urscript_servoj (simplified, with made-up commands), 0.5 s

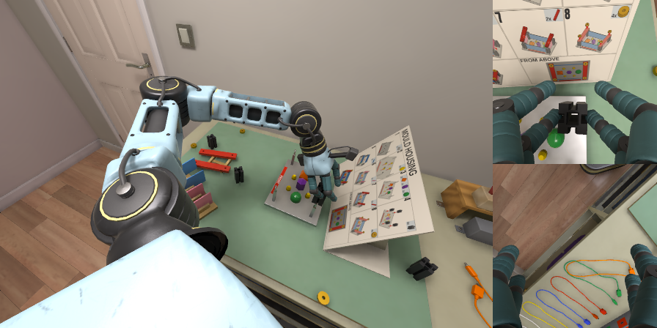R joints -25 119 30 108 115 -84 -46, 431 -340 274, 0 0 -100, 24 97 0, 112, tips 19 -66 131, 19 66 131, -19 66 131, -19 -66 131. L joints 98 74 -104 116 -78 56 -115, 471 212 178, 23 -44 -87, -89 -46 0, 39, tips 19 28 131, 19 -28 131, -19 -22 134, -19 19 132. Torso joints 705. Base. Head 56 45. Camera 99 67 608, 40 58 -71, 83 -56 0
right: servoj([-0.4381, 2.0717, 0.5289, 1.8799, 2.0134, -1.4709, -0.8034])
right: rq_move(0)
right: set_thumb([0.019, -0.066, 0.131])
right: set_index([0.019, 0.066, 0.131])
right: set_middle([-0.019, 0.066, 0.131])
right: set_ring([-0.019, -0.066, 0.131])
left: servoj([1.7178, 1.2850, -1.8077, 2.0241, -1.3683, 0.9807, -2.0016])
left: rq_move(166)
left: set_thumb([0.019, 0.028, 0.131])
left: set_index([0.019, -0.028, 0.131])
left: set_middle([-0.019, -0.022, 0.134])
left: set_ring([-0.019, 0.019, 0.132])
set_torso([0.705])
set_base([0.000, 0.000, 0.0000])
set_head([0.9743, 0.7858])

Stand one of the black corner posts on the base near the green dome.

right: servoj([-0.4389, 2.0722, 0.5291, 1.8793, 2.0137, -1.4706, -0.8037])
left: servoj([1.7036, 1.3005, -1.8272, 2.0787, -1.4724, 0.9316, -1.9174])
left: rq_move(164)
left: set_middle([-0.019, -0.011, 0.131])
left: set_ring([-0.019, 0.006, 0.128])
